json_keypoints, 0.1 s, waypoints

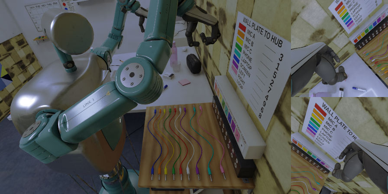R 507 52 542, 0 0 -100, 100 0 0, 7, tips 18 31 106, 18 63 107, 6 44 74. L 300 458 490, 0 0 -100, -100 0 0, 7, tips 18 -31 107, 18 -63 108, 6 -43 74. Base. Camera 395 -504 778, -16 78 -60, 99 8 -15
{"right": {"points": [507.5, 51.8, 662.1, 493.6, 52.0, 542.1, 520.9, 52.0, 542.1], "thumb": [17.5, 30.9, 106.1], "index": [18.0, 62.8, 107.4], "middle": [6.2, 43.5, 74.0]}, "left": {"points": [299.9, 458.0, 610.0, 286.5, 457.7, 490.0, 314.0, 457.7, 490.1], "thumb": [17.5, -30.7, 106.6], "index": [17.8, -62.9, 108.2], "middle": [6.2, -43.4, 74.2]}, "base": [0.0, 0.0, 0.000]}

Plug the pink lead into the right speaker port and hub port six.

{"right": {"points": [516.4, 47.4, 645.9, 502.7, 47.5, 525.9, 530.2, 47.5, 525.9], "thumb": [17.5, 30.5, 105.9], "index": [17.9, 63.0, 107.5], "middle": [6.2, 44.4, 74.4]}, "left": {"points": [299.9, 457.7, 610.0, 286.2, 457.7, 490.0, 313.5, 457.6, 490.0], "thumb": [17.7, -30.4, 106.6], "index": [17.7, -63.1, 108.2], "middle": [6.2, -43.4, 74.1]}, "base": [0.6, 0.1, 0.001]}
